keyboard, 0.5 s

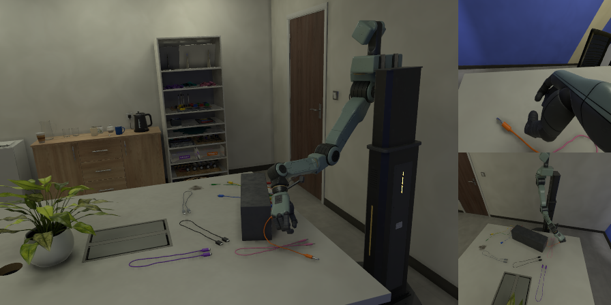R 228 695 1297, 33 93 -15, -41 0 -91, 15, tips 22 32 128, 23 80 131, 8 53 89, -13 48 80. Base. Camera 1574, -1 26 97, 100 5 0

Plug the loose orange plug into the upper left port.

> f46
